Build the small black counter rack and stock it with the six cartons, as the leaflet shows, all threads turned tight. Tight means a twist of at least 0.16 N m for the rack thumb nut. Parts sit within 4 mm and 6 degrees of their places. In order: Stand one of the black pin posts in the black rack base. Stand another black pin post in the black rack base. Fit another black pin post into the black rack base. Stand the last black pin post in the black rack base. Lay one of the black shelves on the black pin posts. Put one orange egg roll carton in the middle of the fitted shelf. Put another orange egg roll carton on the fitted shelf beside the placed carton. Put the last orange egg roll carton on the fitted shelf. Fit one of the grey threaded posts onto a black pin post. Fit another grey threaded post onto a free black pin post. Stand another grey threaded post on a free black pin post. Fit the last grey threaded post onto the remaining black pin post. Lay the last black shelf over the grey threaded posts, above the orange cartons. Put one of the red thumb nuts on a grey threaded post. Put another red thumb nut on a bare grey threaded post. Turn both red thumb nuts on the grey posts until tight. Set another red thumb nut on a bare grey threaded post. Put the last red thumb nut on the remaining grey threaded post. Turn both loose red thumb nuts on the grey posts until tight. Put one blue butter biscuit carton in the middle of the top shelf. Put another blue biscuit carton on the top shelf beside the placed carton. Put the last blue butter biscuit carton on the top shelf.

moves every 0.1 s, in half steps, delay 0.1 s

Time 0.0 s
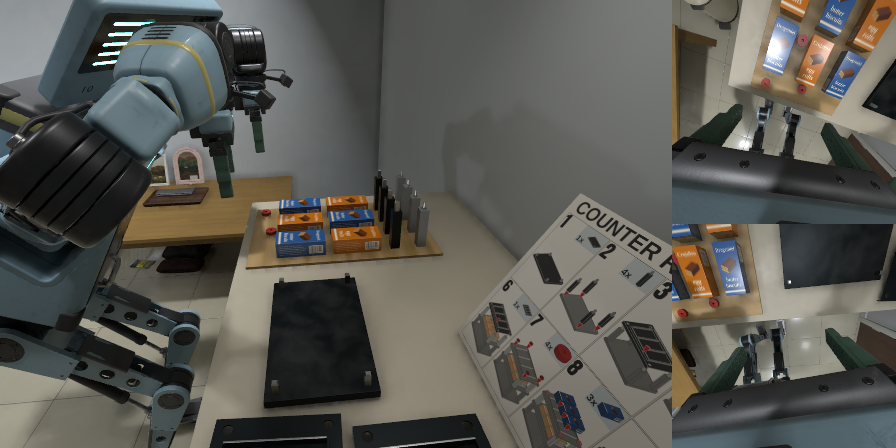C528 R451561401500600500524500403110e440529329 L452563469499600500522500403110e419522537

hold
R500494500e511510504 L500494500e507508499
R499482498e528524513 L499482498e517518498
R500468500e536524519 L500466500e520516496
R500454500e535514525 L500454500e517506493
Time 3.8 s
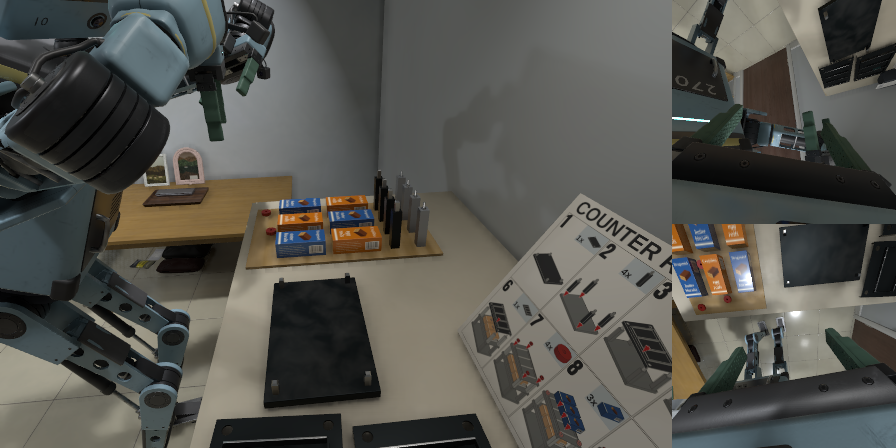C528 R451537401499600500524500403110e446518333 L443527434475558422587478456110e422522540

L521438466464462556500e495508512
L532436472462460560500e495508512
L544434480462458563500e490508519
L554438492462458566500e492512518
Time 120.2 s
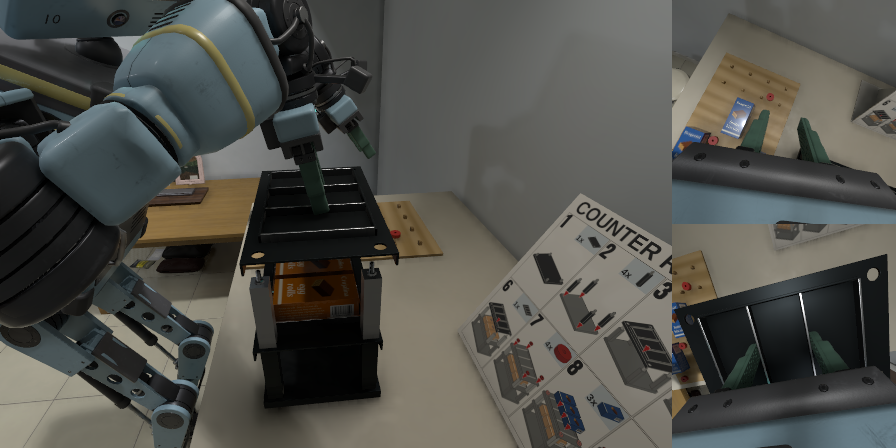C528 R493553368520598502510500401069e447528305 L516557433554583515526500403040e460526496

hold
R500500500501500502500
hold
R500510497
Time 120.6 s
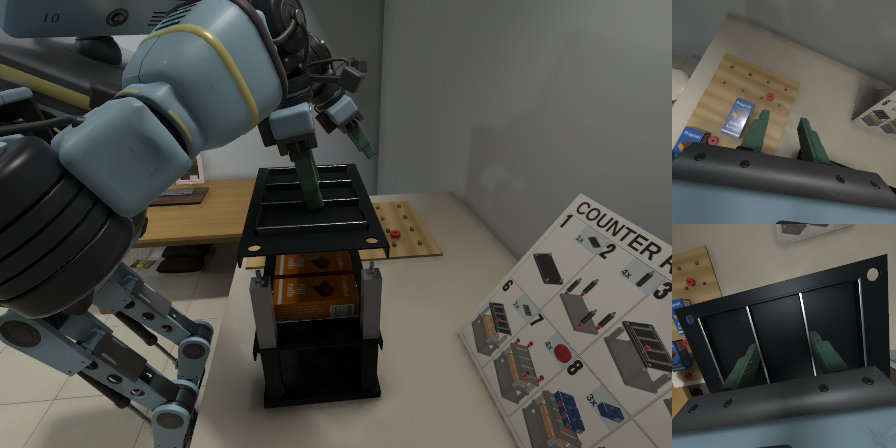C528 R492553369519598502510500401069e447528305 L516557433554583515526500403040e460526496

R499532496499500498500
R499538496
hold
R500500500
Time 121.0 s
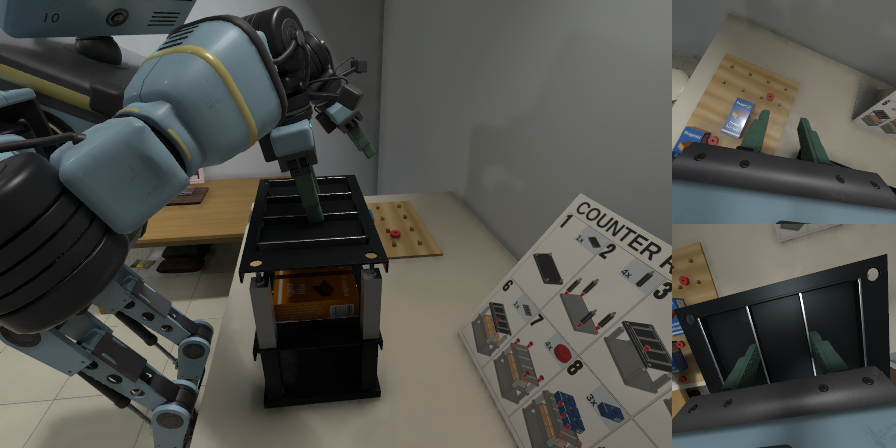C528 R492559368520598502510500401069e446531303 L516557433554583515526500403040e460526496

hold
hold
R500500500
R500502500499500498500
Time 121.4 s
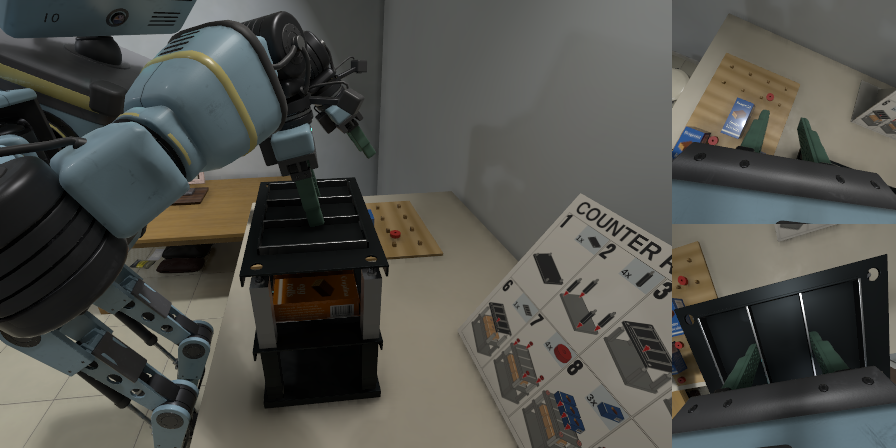C528 R492559368520598502510500401069e446531303 L516557433554583515526500403040e460526496

R498506501
R498508501
R500508500
R499508498
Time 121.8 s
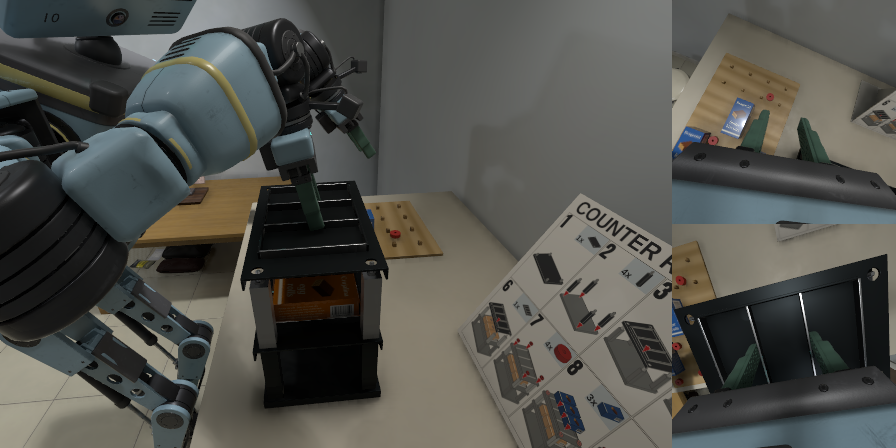C528 R492561369520598501510499401069e446532303 L516557433554583515526500403040e460526496

R499510498
R500510500
R501508502
R500508500
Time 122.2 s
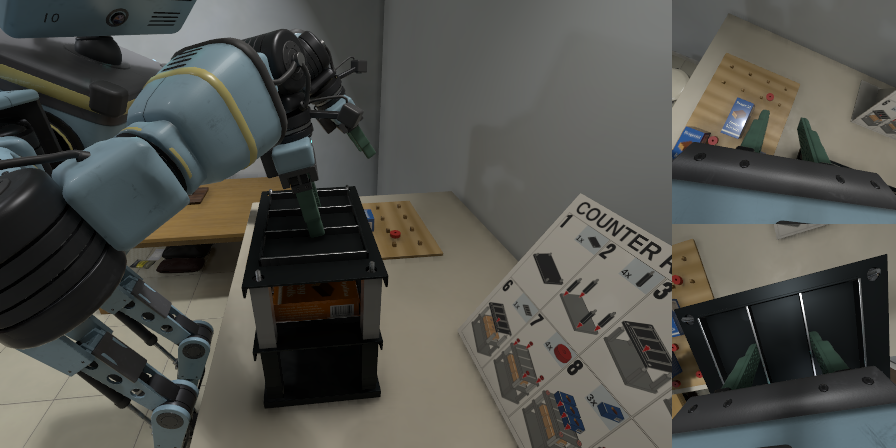C528 R492564368520598501510499401069e446533303 L516557433554583515526500403040e460526496

R498506501
hold
R500498500
hold
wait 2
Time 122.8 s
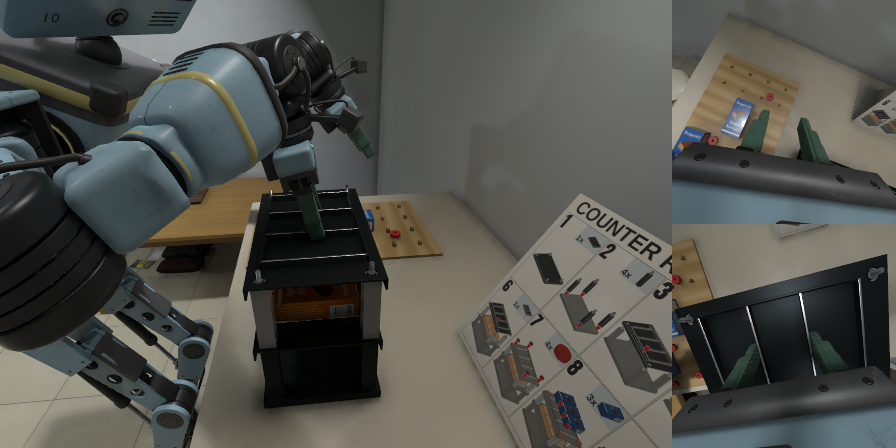C528 R492565368520598501510499401069e446533303 L516557433554583515526500403040e460526496

hold
hold
R498500501500502500512
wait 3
R500496500 L498504504
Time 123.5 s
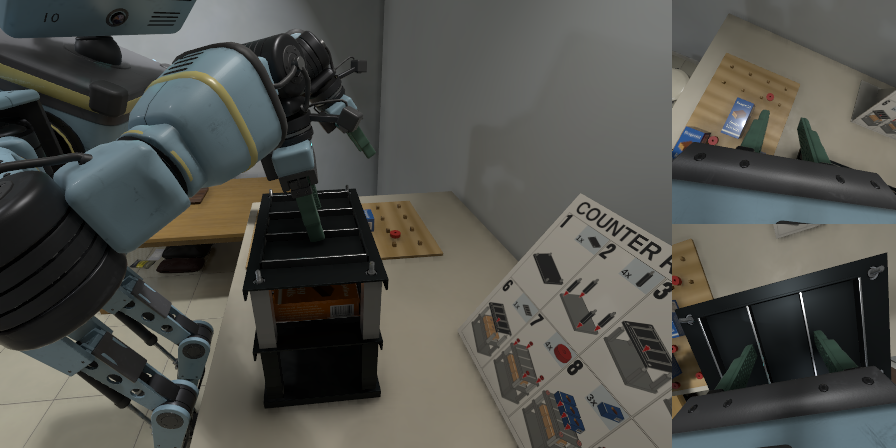C528 R492565369520598501510499400081e446533303 L516557433554583515526500403040e460526496

R500470506498500501500 L490526519499504508500
R502448520500500503500 L481550538497510518500
R507456553500504506500e539462548 L474568555497514524500
R509478586499508511500e554458570 L470580563498516528500
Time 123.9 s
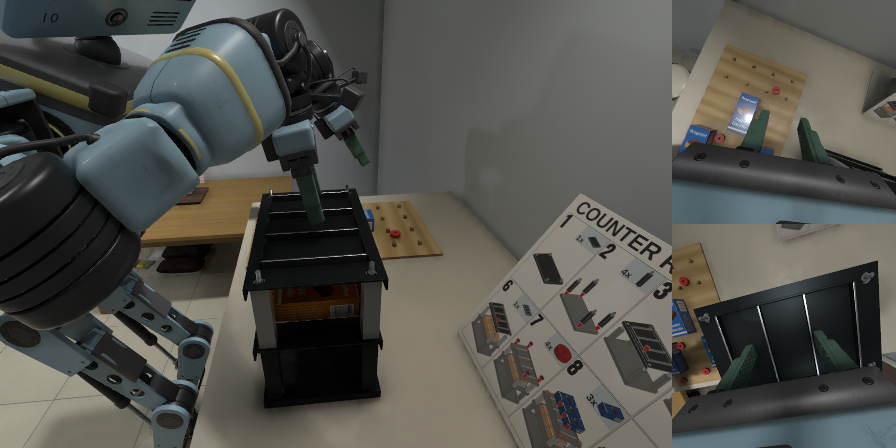C528 R493557374518598501508499400081e451528308 L512567440545589510519502402040e459532505

R512494601499510511500e554458580 L467584566498516531500
R513504603499510511500e551462588 L467584566497516530500
R512506601501508513500e545476588 L466582564497516530500
R510506603502508511500 L466580564497516530500
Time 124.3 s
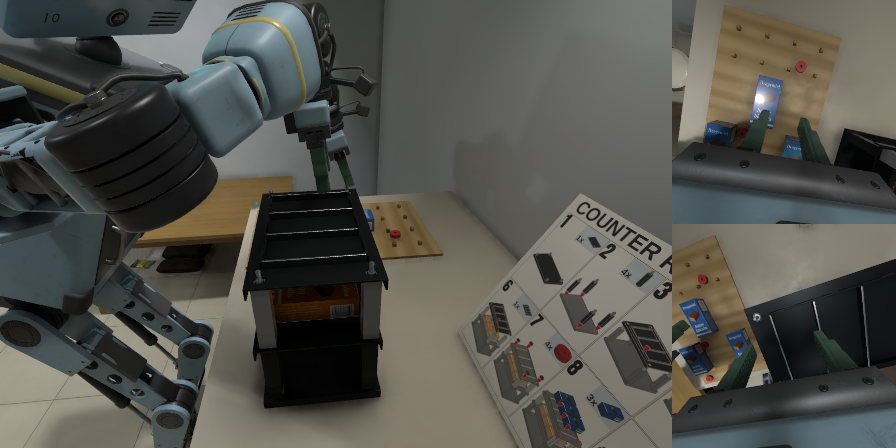C528 R495557397509600499501499400081e462521328 L505585455525597504506503400040e455543520

R510508603499510511500 L468580563497514530500
R511510597499510511500 L468576563498514528500e473530542
R509522577499506508500 L472566556498514525500
R506530556501504504500 L479550543499510520500
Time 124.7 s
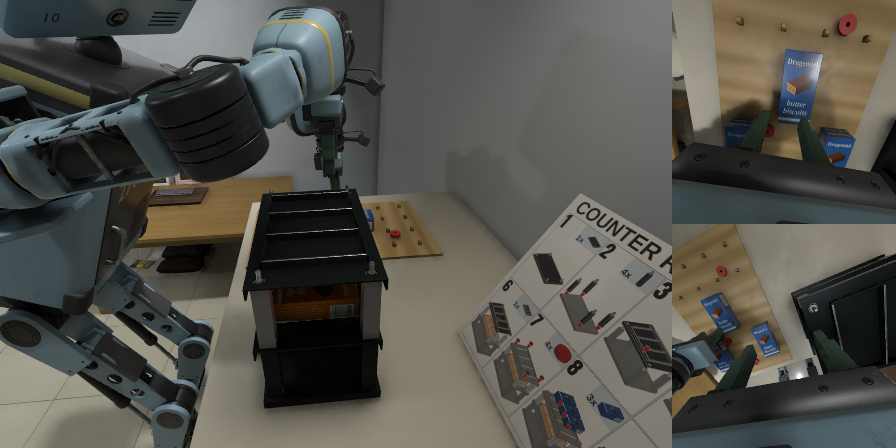C528 R498559417500600498495498400081e469520348 L498602469504600501494501400040e449551530

R504522529 L487530522
R501506507501500502500 L497508505500502503500
hold
hold
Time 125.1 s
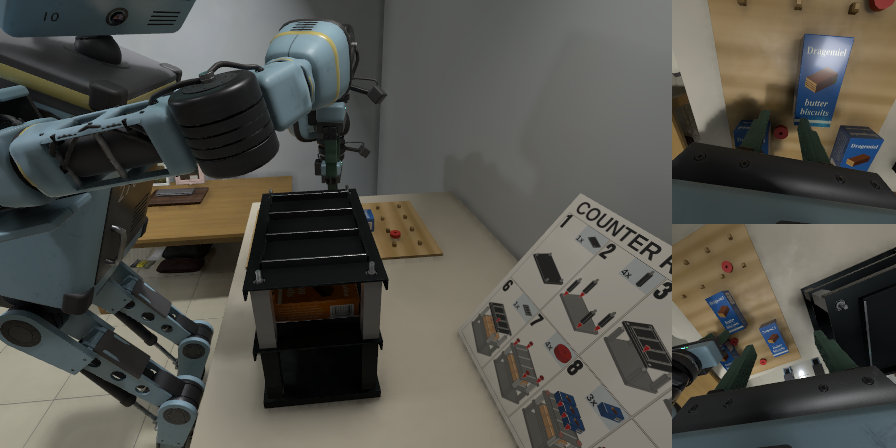C528 R498562421499600499494498400081e470522351 L497606472499600500492500400040e448553531

hold
hold
B496500502
B485499509
B471498517
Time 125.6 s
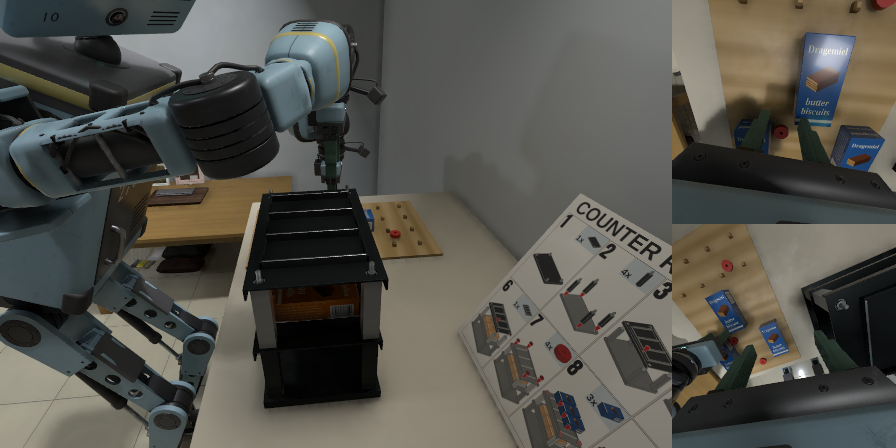C528 R497563422498600499495499400081e468522352 L494606473499600500493500400040e444553532

B457497525
B448496530
B445496532
B447496531
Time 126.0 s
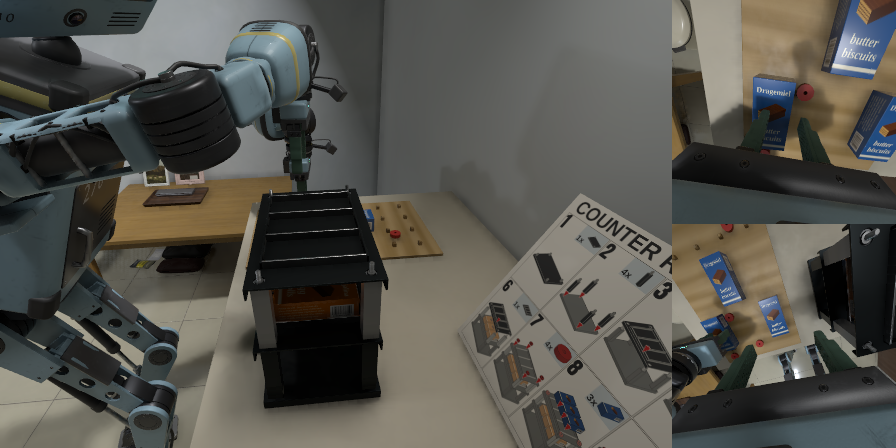C528 R474562429499600499504499400081e453522357 L468606479499600500502500400040e414553534

B454497527
B465498521
B479499512
hold
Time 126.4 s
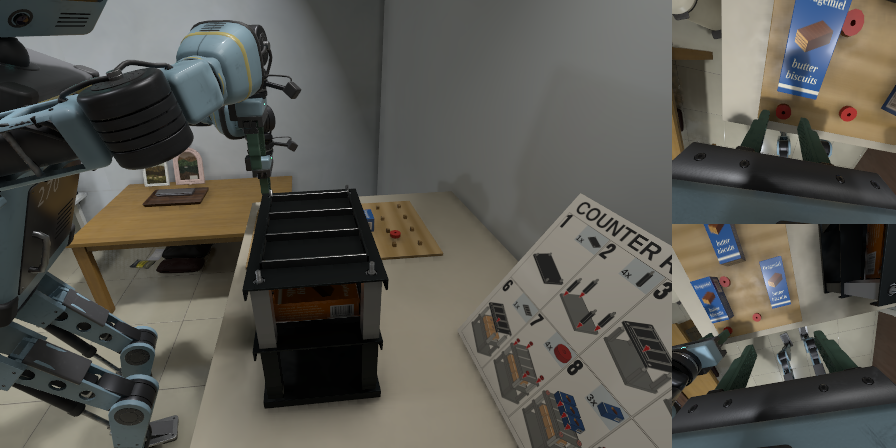C528 R456562433499600498510499401081e442522360 L447605483500600500508500400040e390553534

hold
hold
hold
hold
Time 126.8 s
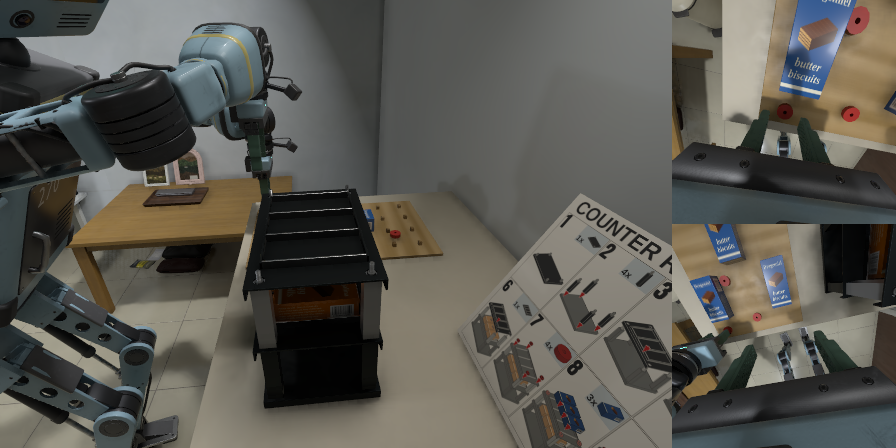C528 R458562433499600498510499401081e442522360 L449606483499600500508500400040e391553534

hold
hold
hold
hold
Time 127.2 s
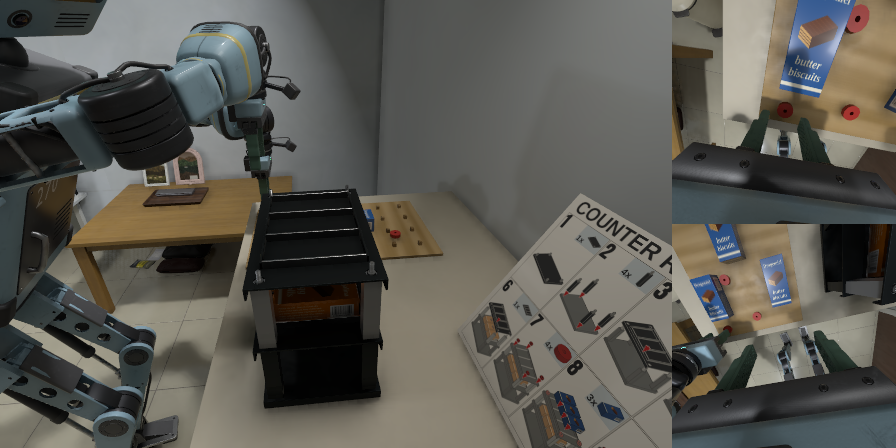C528 R458562433499600498510499401081e442522360 L448606483499600500508500400040e391553534

hold
L496526498
L493550495
L495558497
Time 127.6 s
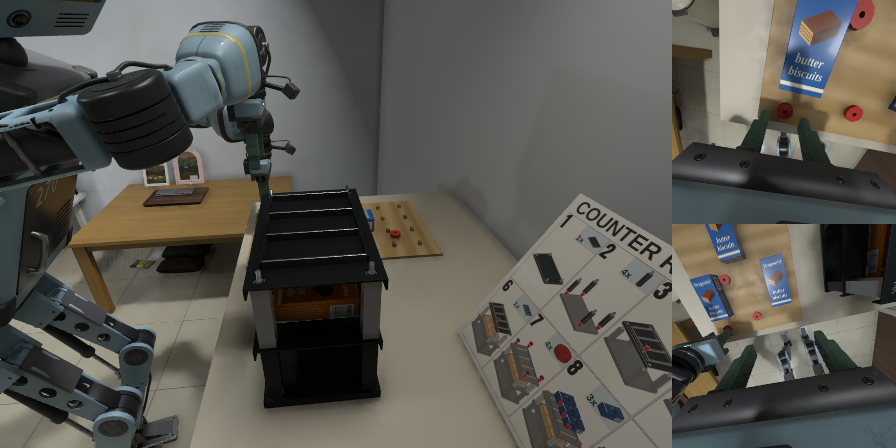C528 R458562433499600498510499401081e442522360 L447611483499600500508500400040e390555534

L499550498
L499530498
L500510500
hold
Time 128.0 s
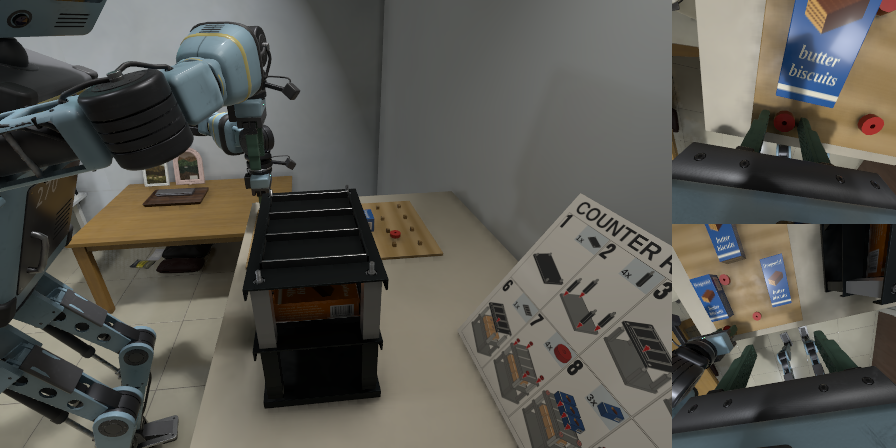C528 R458562433499600498510499401081e442522360 L447618482499600500508500400040e390559533

L500500500
L500500500500500500460
hold
hold
hold
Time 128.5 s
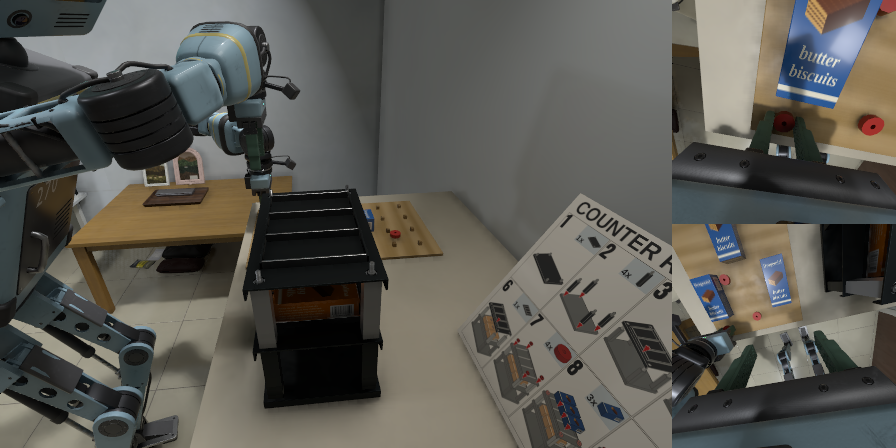C528 R458562433499600498510499401081e442522360 L447618482499600500508500400027e390559533

L500494500
L501470502500502500500
L504444505500506500500
L510424515500516500500e505456509
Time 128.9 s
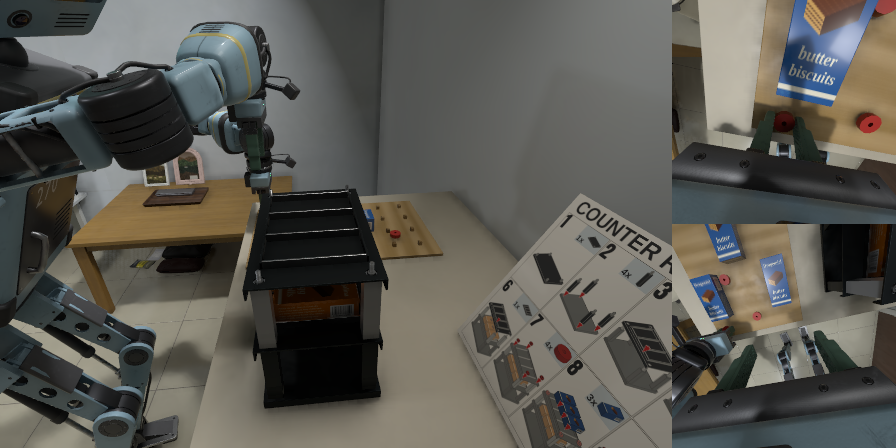C528 R458562433499600498510499401081e442522360 L447614483499600500507500400027e390556534

R500504503 L514416525500526500500
R499522511 L518414529500530500500
R497544521 L518416529500532500500
R497560530 L519414531498534501500
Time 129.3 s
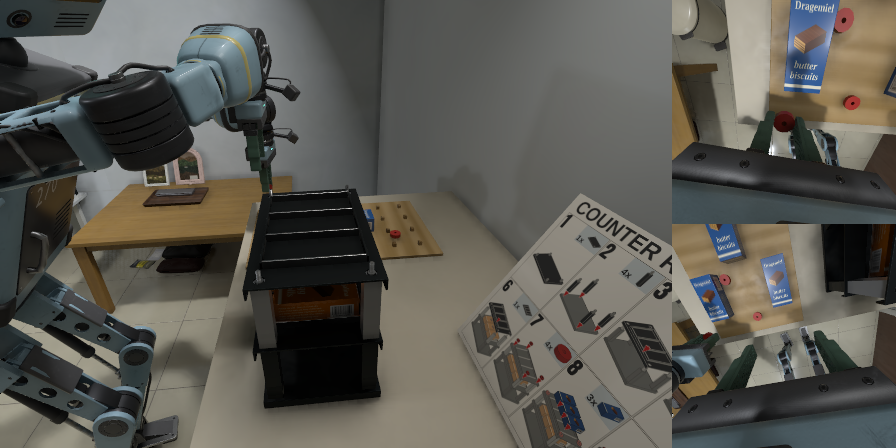C528 R458565435499600499510499401081e442525362 L451595488500600500487500401027e391546536

R496570535 L518416532501534502500
R496576538 L519416531500532500500
R496576538 L519416531500532500500e506450495
R496576538502500499500e497532532 L519416531500534500500e506438495
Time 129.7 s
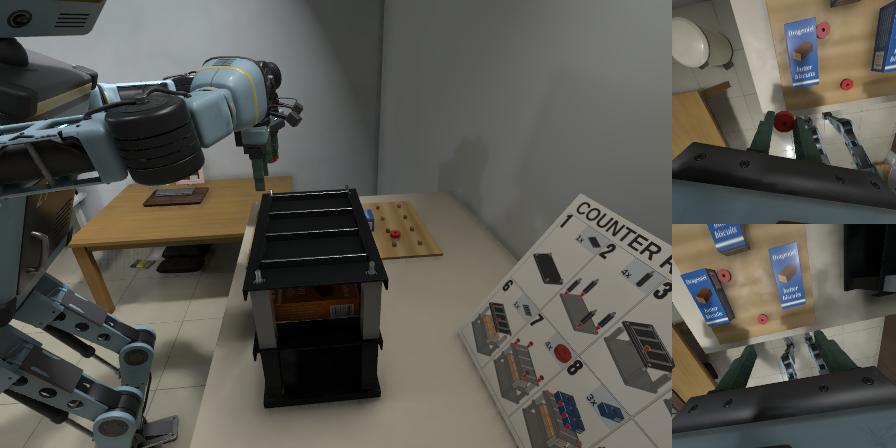C528 R457581443499600498510498401081e443533369 L455576495499600499463499407027e392536535

R496576538 L519418531500534500500e502434490
R496574538 L518416532500534500500e499430487
R496570535 L519420531502532499500e501434483
R497560530 L517432525502528499500e503444482
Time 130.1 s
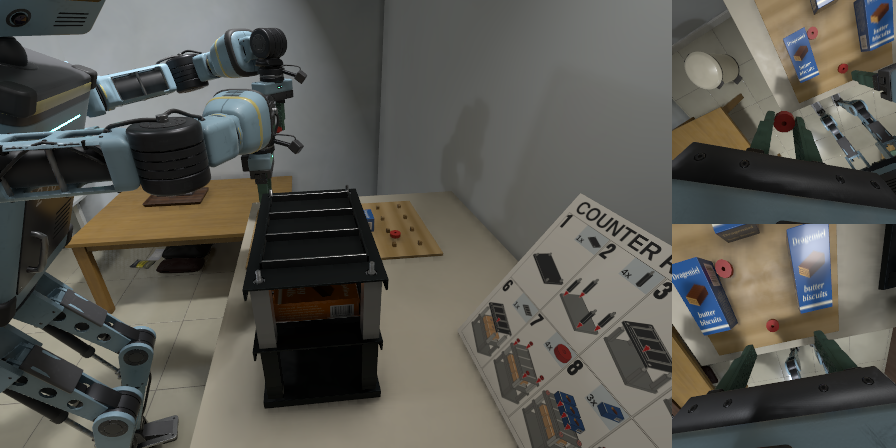C528 R456598451499600499511499401081e441540377 L460558502499600499440499420027e392521532

R499546523 L512446519500522500500e503458482
R501522513 L506464513500512500500e501474489
R500508503
L500500500502500499500
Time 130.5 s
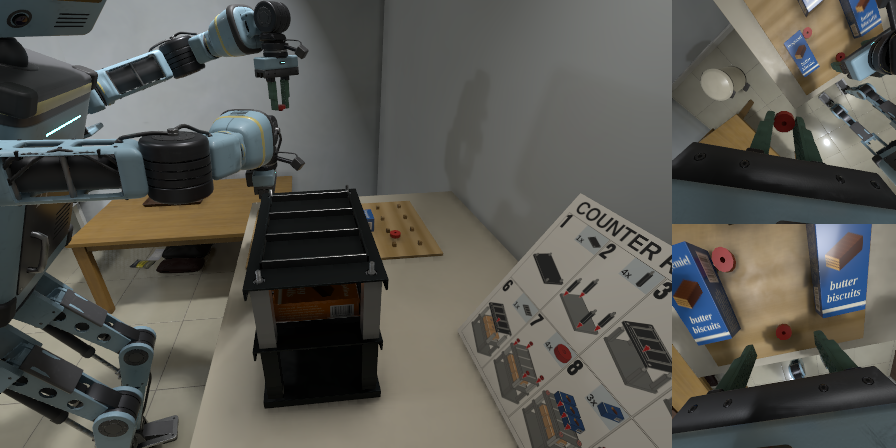C528 R455606455499600499510499401081e440544380 L462548506499600500430499429027e392515530

hold
hold
hold
hold
R498526501500500500462
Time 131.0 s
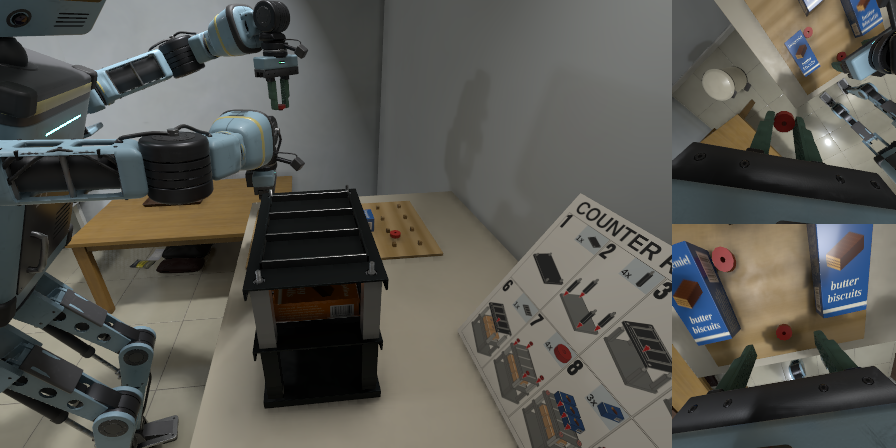C528 R455606455499600499511499401081e440544380 L462548506499600500430500429027e392515530

R497550500
R497558500
R500550500
R500532500
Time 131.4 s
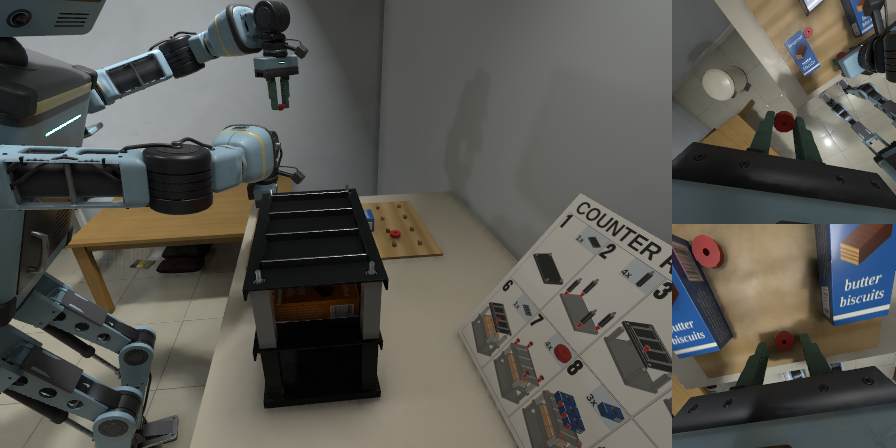C528 R455617455499600499511499401043e439550381 L462548506499600500430500429027e392515530

hold
R500500500
hold
R500500500502500499460
R500500500500500500460
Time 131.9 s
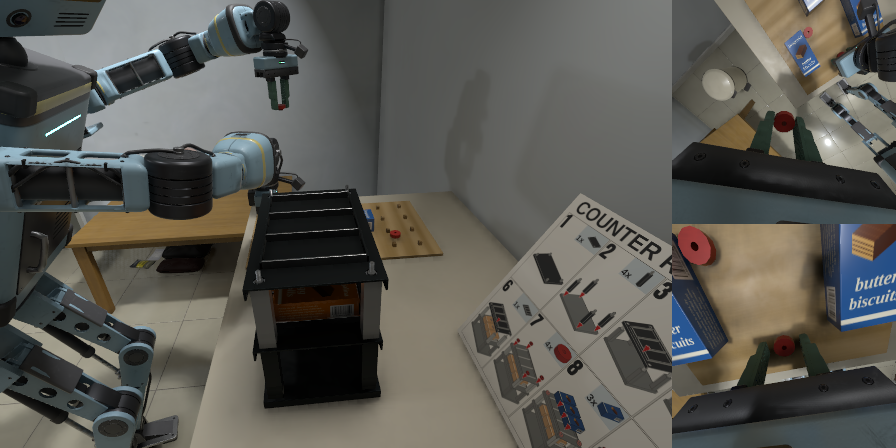C528 R455619455500600500511500401039e439551381 L462548506499600500430500429027e392515530

R500500500500500500461
hold
R502494499 L502500499
R502468496 L504500486
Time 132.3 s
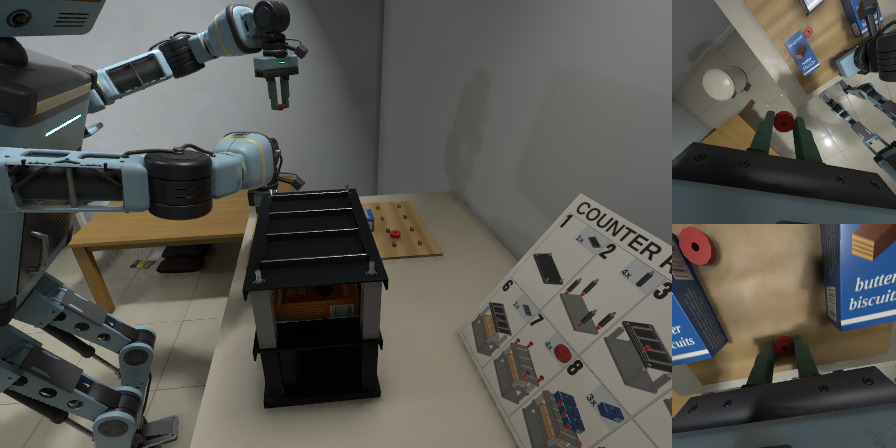C528 R455618455500600500511500401027e439551381 L462548506499600500430500429027e392515530

R503438492 L503500470
R516422475500502500500e513454475 L504500459
R531418457e514450458 L506500452
R539422442500504500500 L506500447498502501500
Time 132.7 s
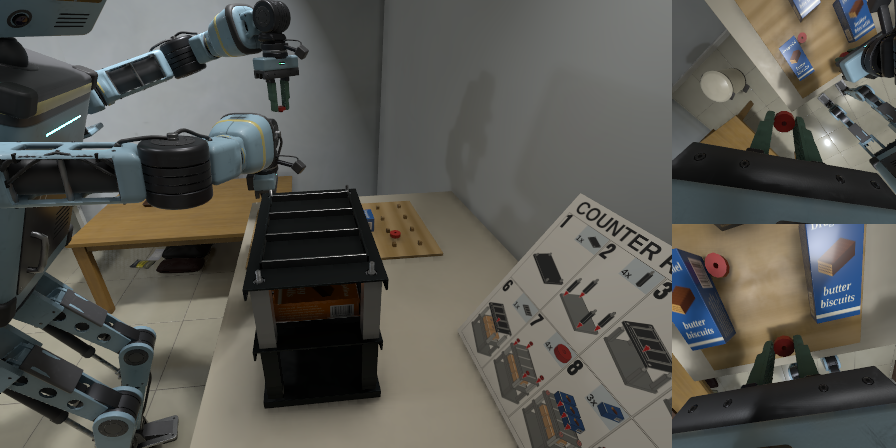C528 R459602450500600500510500400027e442542375 L463548497499600500430500429027e395515526

R542426436500504500500 L508498442
R544428435498504501500 L508500442
R545428436498506501500 L505500442e515492468
R544428435500506500500 L505502442e512488468
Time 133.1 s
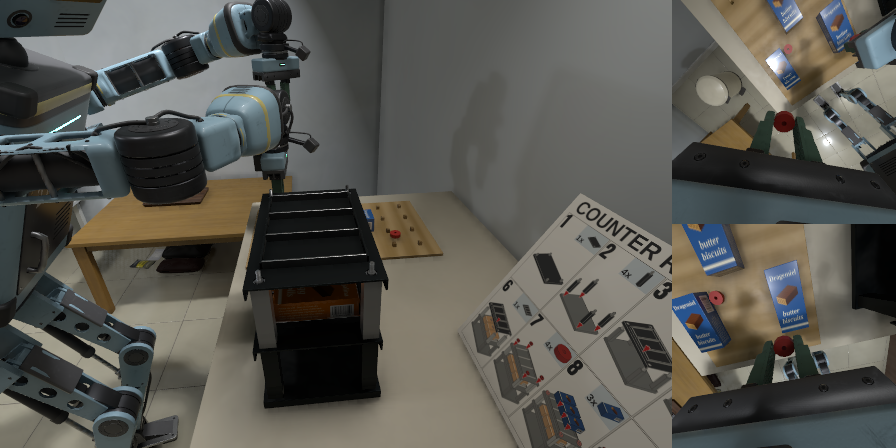C528 R468586436499600499506499400027e443534363 L464548485499600500429499429027e399514519

R544428435500504500500 L508500442e518496463
R544430435500504500500 L508500442e518500460
R545428436500504500500 L506498444
R542432436498504501500 L505504445
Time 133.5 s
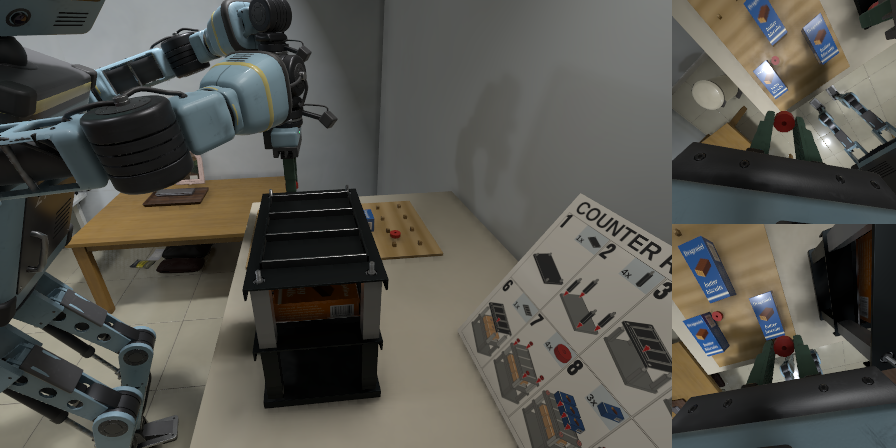C528 R478571421499600500502500400027e442527354 L466549472498600500429499429027e402514510

R545426436499504498500 L506496444
R542432436499506498500e490464477 L506500449500502500500
R541432437e490462482 L506500455
R536440447500504500500e492468491 L504500462
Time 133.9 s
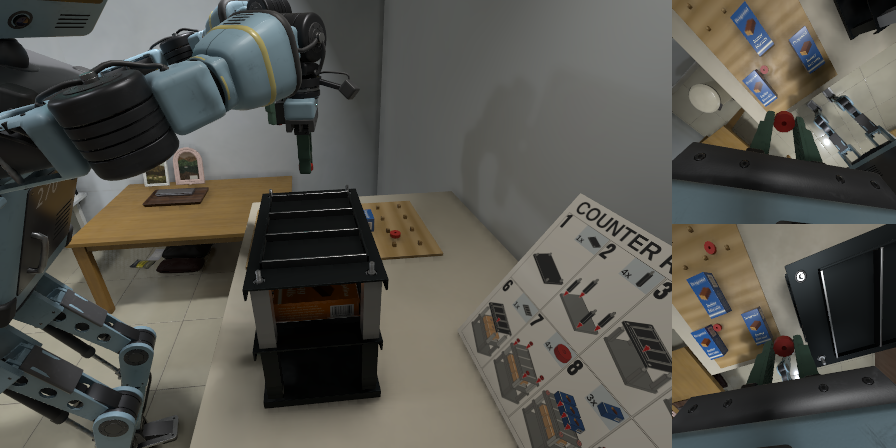C528 R489553405500600500499500400027e441519349 L467548459499600500429499430027e405513501

R528454459 L503498470
R516476478 L502502485
R506496495
hold
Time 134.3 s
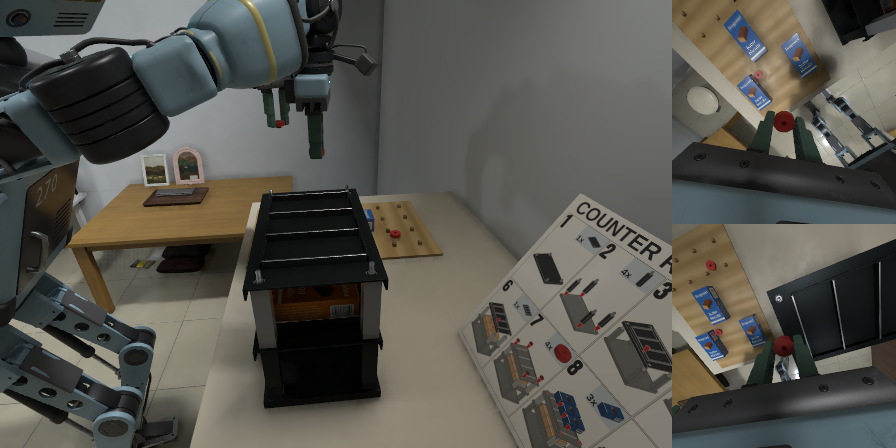C528 R492548401499600499498499400027e440516349 L467548456499600500429499430027e406513498

R500500500
hold
hold
hold
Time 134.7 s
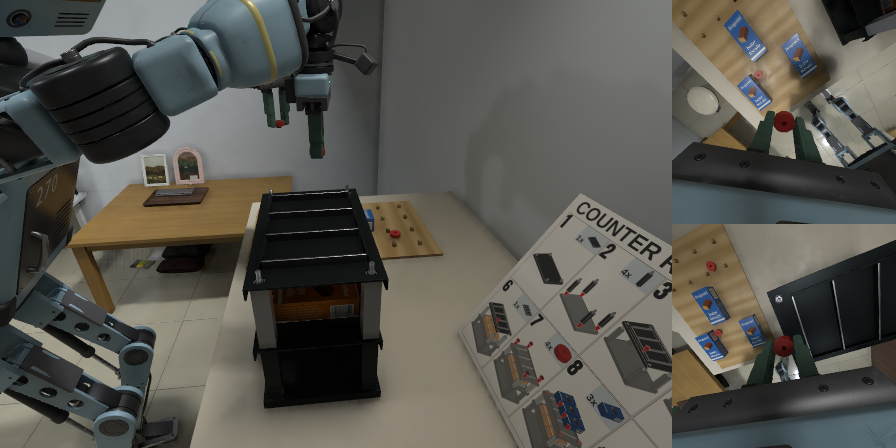C528 R492548401500600499498499400027e440516349 L467548456499600500429499430027e406513498

R502500499 L500500500
hold
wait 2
B503499496
B511496483
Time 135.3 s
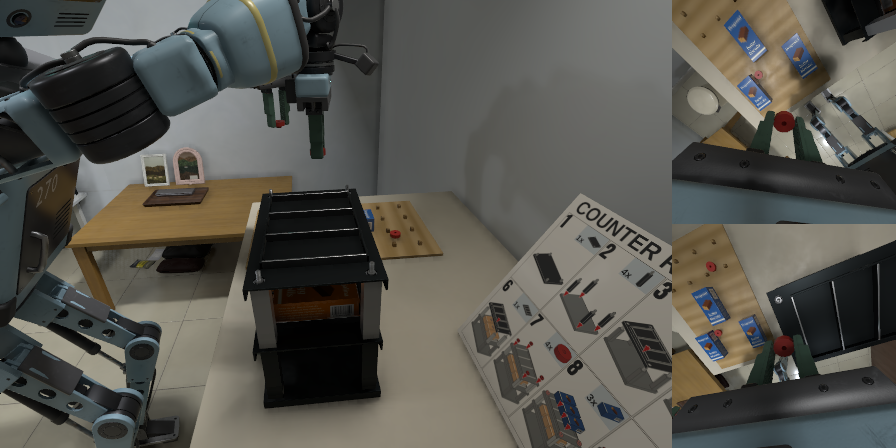C528 R492548400500600499497499400027e440516349 L467548456499600500428499430027e407513498

B522491466
B532487451
B539484442
B542483437
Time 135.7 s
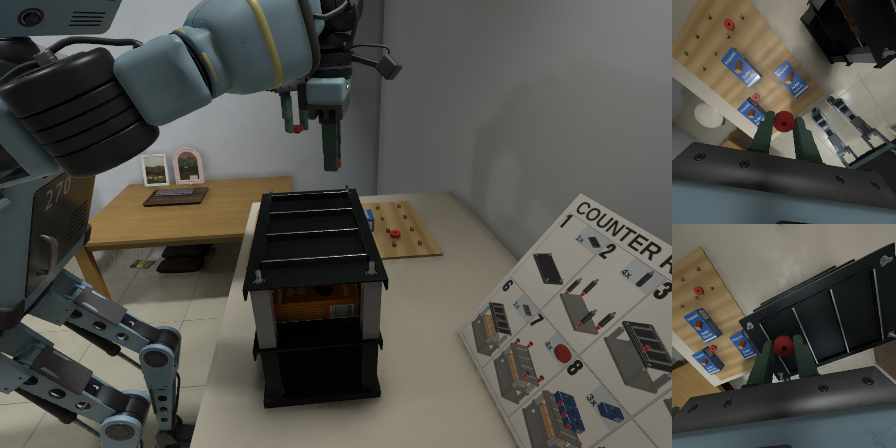C528 R502548376500600499484499401027e443516332 L486548434499600500419499441027e431513484

B541483438
B536485445
B527489457
B517493473
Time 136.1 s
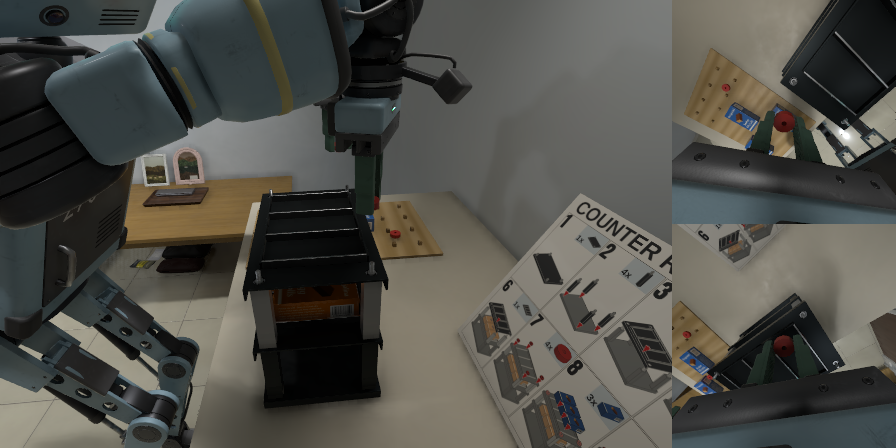C528 R511549344499600500467500406027e444516311 L504549404498600500411499455027e458513463

hold
hold
hold
hold
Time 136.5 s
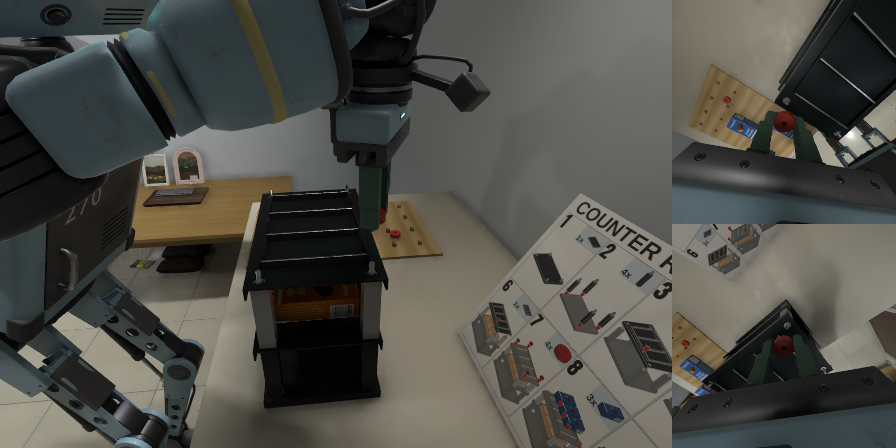C528 R510548342500600499466499406027e444516309 L504548402499600500410499457027e460513461

hold
hold
L500500500
hold
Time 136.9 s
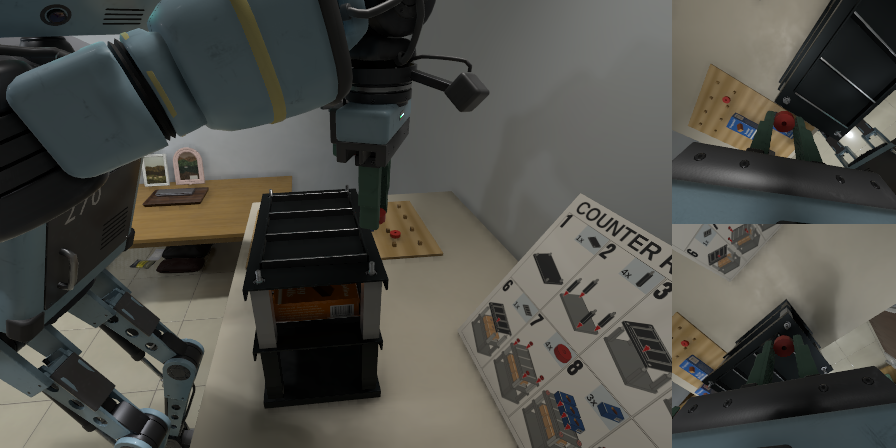C528 R510548341499600500466499406027e444516309 L505548402499600500410499457027e460513461

hold
hold
R500516494500502500500 L499514493
R499528490 L499526487502502499500
R501522492 L499522490
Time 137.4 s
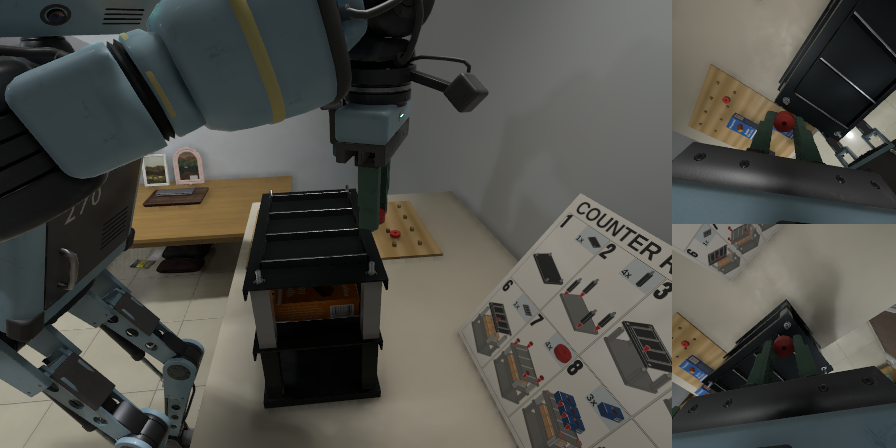C528 R510551341499600499465499406027e444518307 L505550401499600500410499457027e460514460

R500506497
L500500500
hold
hold
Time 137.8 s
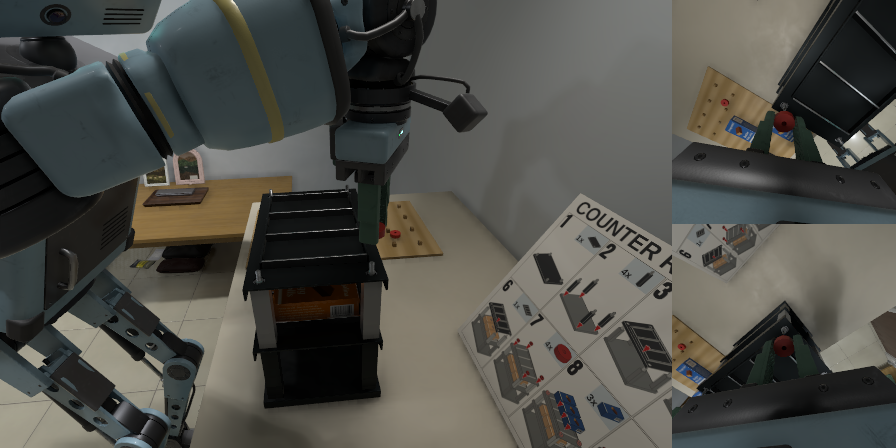C528 R510552340499600500465499406027e444518307 L505552400499600501409500457027e461515460

R500510500500494500500 L500510500500492500500
R500520500500486500500 L498522501500484500500
R502524499500482500500 L498526501500480500500
R502524499500480500500 L498524501500478500500
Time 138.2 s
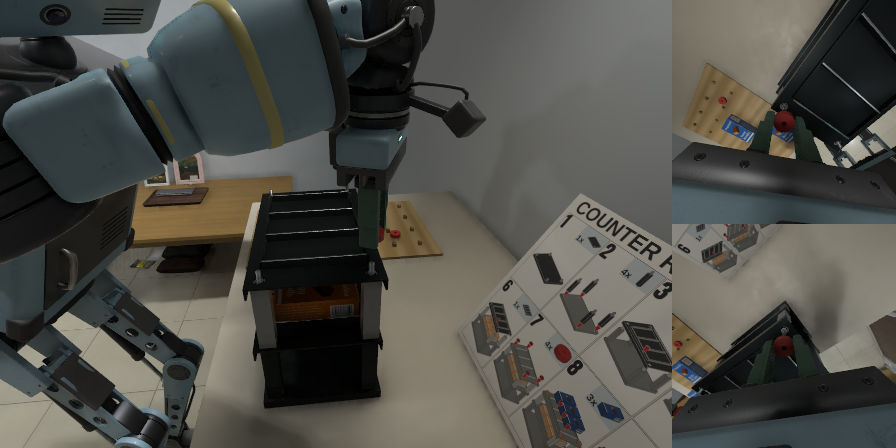C528 R510555340499600500471499404027e444520306 L504555400499600501413500450027e461517461

R500526500500474500500 L500524500500472500500
R501526502500470500500 L500526500500472500500
R501520502500490500500 L500520500500492500500
R500512500500514500500 L500510500500514500500
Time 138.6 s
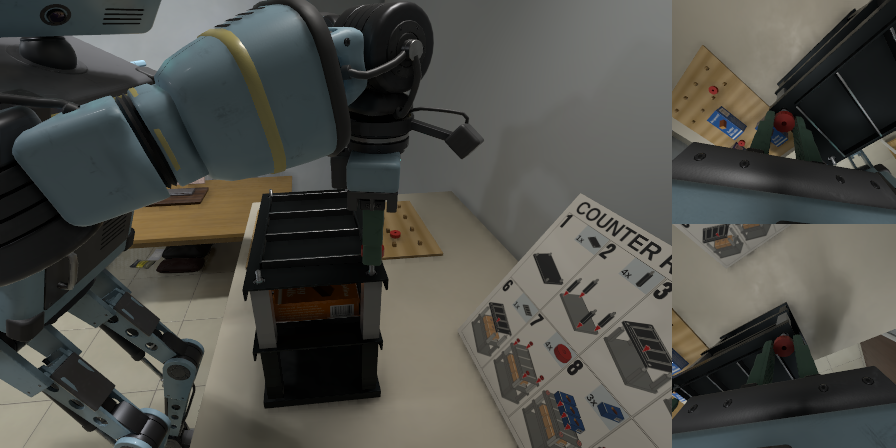C528 R511561340499600500489500401027e444523305 L504561400499600501424500435027e462520462

R500508500500528500500 L500506500500528500500
R500506500500540500500 L500508500500540500500e500500503
R500504500500566500500e499494498 L500506500498566501500e501502502
R499502498501586502500 L500500500498586501500
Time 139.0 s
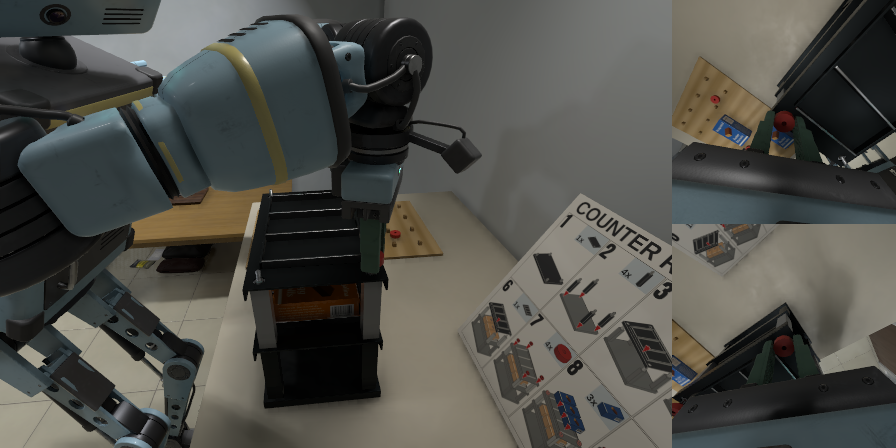C528 R511563340499600499456499410027e444523305 L504562400499600500406499466025e462520463

R499500498501560502500 L500500500500558500500
L500500500502520499500
hold
L500500500500500500500
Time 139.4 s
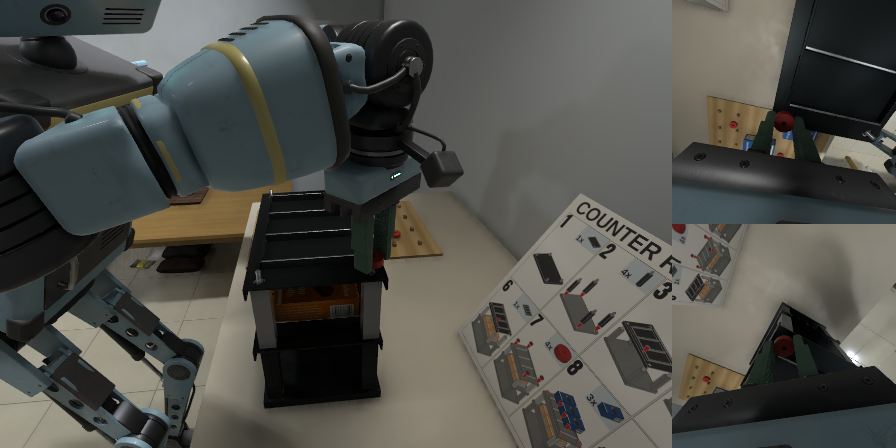C528 R510563340499600500434499425027e444523305 L504562400499600501400499492025e462521463

hold
hold
R500508500 L500508500
R500514500500508500500 L500514500500506500500
R502512499500542500500 L500512500500540500500
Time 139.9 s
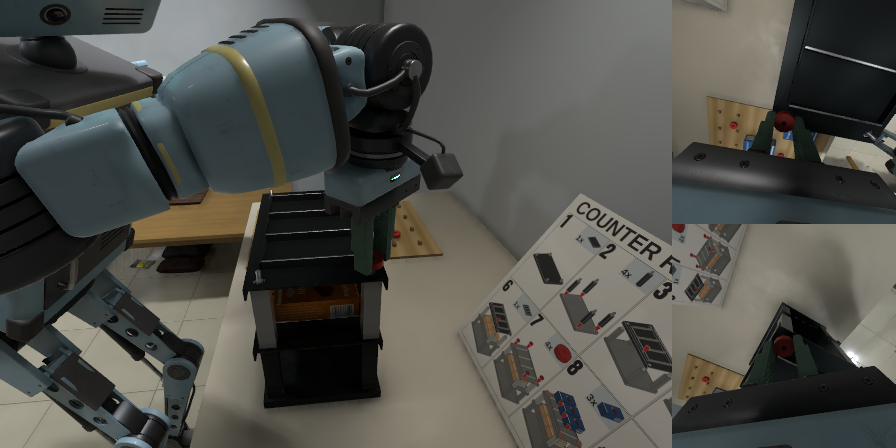C528 R510564340499600500432499427027e444524304 L504563400500600500400500493025e462522463

R502506499500576500500 L500508500500576500500e501502502
R502506499500592500500e497496497 L500508500501592502500
R502506499501596502500 L502508499501596502500
R502506499501596502500 L502508499501598502500
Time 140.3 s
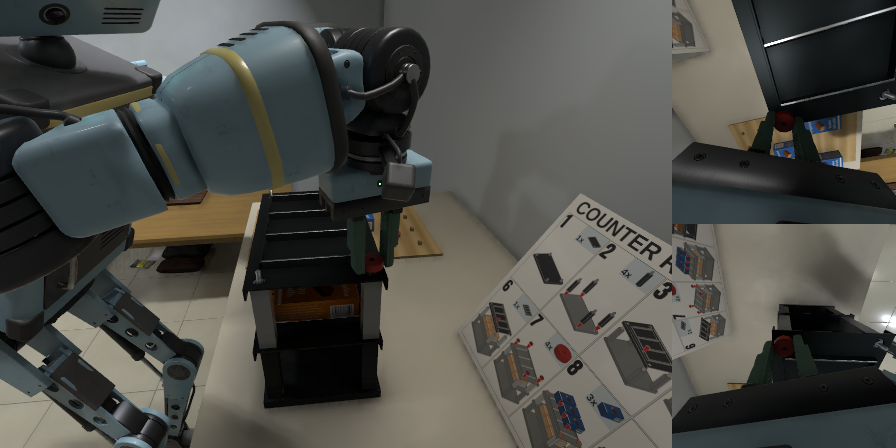C528 R510564340499600500402499482027e444523304 L504563400500600500416500554025e463522463

R500506500500590500500 L500508500501590502500
R500506500500556500500 L500508500501556502500
L500508500501520502500
hold
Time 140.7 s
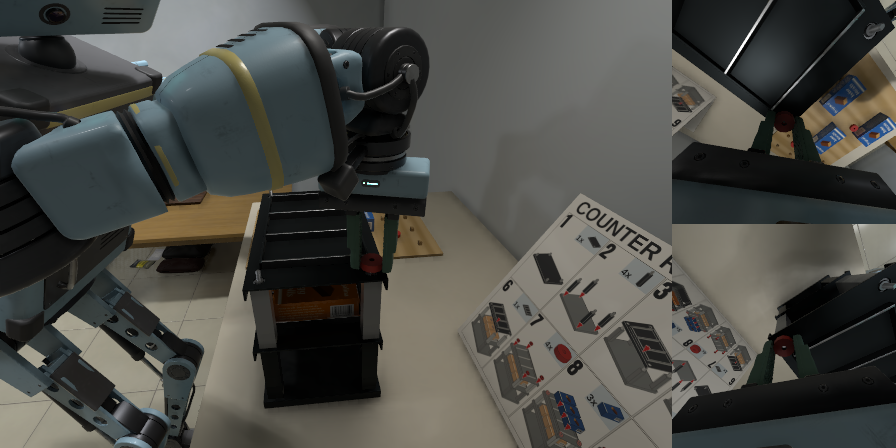C528 R510564340500600500403500524027e444524304 L504563400500600500446500584025e463523463

hold
R502500499 L502500499500500500500
hold
hold
hold
